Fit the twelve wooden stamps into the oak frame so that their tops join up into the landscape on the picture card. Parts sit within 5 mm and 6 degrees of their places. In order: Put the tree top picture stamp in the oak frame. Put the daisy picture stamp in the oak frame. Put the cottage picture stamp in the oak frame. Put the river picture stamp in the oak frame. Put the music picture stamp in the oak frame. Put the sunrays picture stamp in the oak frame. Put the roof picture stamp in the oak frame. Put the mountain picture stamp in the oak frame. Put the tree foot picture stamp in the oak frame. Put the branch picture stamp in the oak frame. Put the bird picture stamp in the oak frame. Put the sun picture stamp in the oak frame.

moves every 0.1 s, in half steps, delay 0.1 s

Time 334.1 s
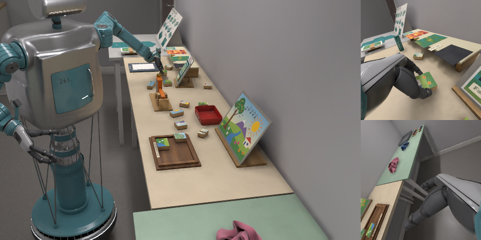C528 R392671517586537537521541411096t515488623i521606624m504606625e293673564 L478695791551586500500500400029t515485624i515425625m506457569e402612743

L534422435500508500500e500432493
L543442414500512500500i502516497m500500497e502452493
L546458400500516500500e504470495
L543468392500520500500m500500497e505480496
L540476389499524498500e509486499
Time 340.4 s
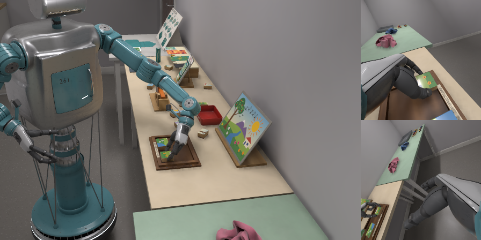C528 R392671517586537537521541411096t515488623i521606624m504606625e293673564 L495700550448585489479500598030t515485624i515425625m506455563e469638627

L498508497e485496479
L497506500e492498489
hold
L497502500
hold
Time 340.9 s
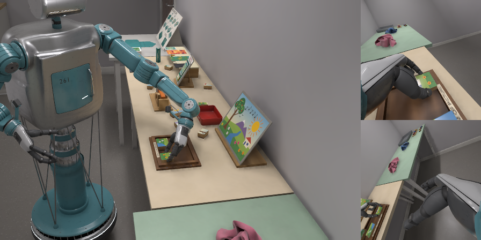C528 R392671517585537537521541411096t515488623i521606624m504606625e293673564 L494701550448585489479500598030t514485624i515425625m506455563e467638624

hold
Lt501493499i500507499
Lt501500500i500501500
Lt500501500i500499500
Lt500502500i501498500
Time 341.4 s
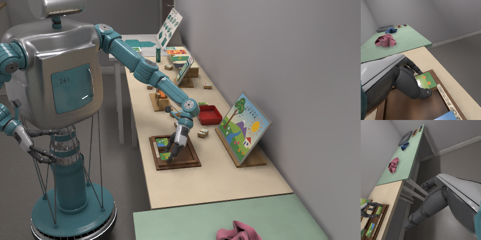C528 R392671517586537537521541411096t515488623i521606624m504606625e293673564 L494701550448585489479500598031t514486624i515424626m506455563e467638624

Lt500502500i500498500
Lt500503500i500498500
Lt500504500i500497500
Lt500501500i500496500m500501505
Lt501500500m500502507
Lt501499500m500501509
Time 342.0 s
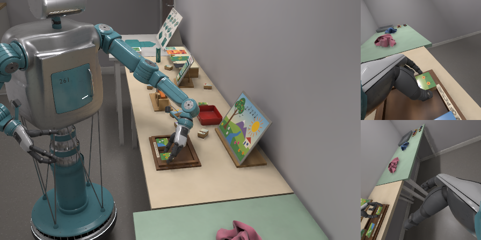C528 R392671517586536537521541411096t515488623i521606624m504606625e293673564 L494701550448585489479500598037t514490624i515419626m506456565e466638624

L502494499t501499500m500500506e507500510
L503484498m500499504
L507472502500498500500m500500503
L509460509500494500500m500500502
L520456527500486500500t500503500i500496500
